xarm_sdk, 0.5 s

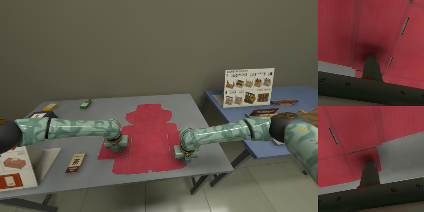R 382 -156 15, 1 1 -100, -2 -100 -1, 0. L 465 180 15, 0 1 -100, -2 -100 -1, 0. Base. Camera 146 -7 603, 76 -7 -64, -9 -100 0
right.set_servo_cartesian([381.5, -156.0, 14.8, -179.1, -0.4, -1.3])
right.set_gripper_position(0)
left.set_servo_cartesian([464.9, 180.5, 15.0, -179.6, 0.1, -1.2])
left.set_gripper_position(0)
base.move(0.0, 0.0, 0.0)

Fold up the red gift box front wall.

right.set_servo_cartesian([384.2, -158.3, 36.5, -179.6, -0.4, -1.3])
left.set_servo_cartesian([469.2, 179.8, 37.4, -179.7, 0.1, -1.4])
base.move(0.4, -0.1, 0.0)
